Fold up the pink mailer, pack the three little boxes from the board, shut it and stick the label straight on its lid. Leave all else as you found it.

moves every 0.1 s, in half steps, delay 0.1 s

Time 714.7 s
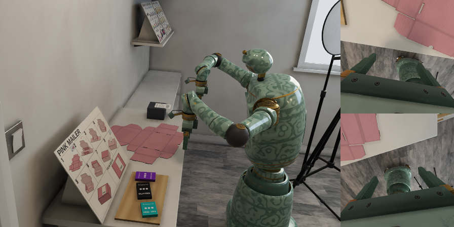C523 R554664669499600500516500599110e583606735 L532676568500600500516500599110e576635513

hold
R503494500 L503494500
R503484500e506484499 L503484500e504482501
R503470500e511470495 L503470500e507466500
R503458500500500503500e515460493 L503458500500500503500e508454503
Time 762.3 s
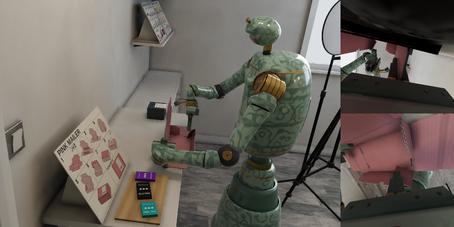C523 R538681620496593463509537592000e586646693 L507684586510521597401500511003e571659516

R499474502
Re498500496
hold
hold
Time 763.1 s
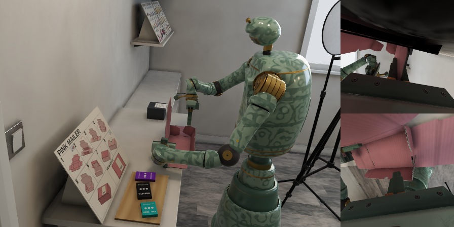C523 R537674620496593463509537592000e583642694 L507684586510521597401500511003e571659516

R560514489491526550500
R569516486486530559500
R559518486489528556500
R533536492491522543500
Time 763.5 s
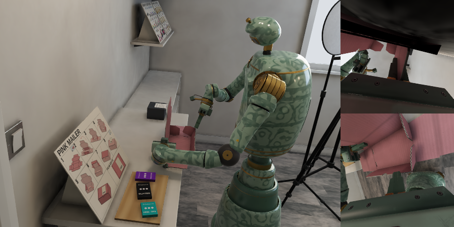C523 R549677618460583462510546588000e602652698 L508684586510521597401500511003e571659516

R507554498493516530500
R484544501496508519500
R469520505499504512500
R457500508
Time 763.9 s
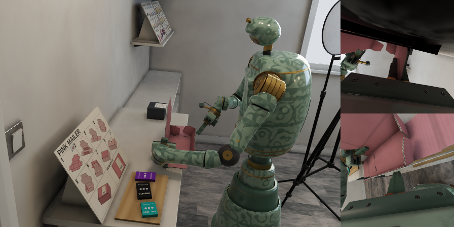C523 R548686618440571464509551585000e620658697 L508684586510521597401500510003e571659516

R456488510
R490492527
R532504551499502502500
R542516575500508510500
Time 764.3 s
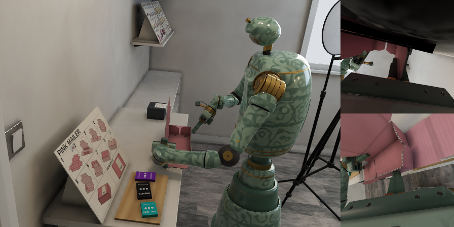C523 R545685622440571464509551585000e617657699 L507684586510521597400500510003e571659516

R530524588502514521500e585454560
R514534589499518529500
R506540586494522535500
R498548563480524537500e615512460
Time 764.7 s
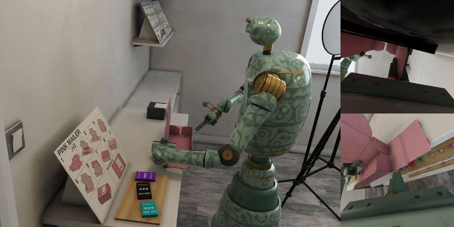C523 R550690640425560471510553584000e635648711 L507684586510521597401500510003e571659516

R492554541466524537500e636550389
R500552527470520528500e617554367
R510534517e564528416
R505512506496504502500
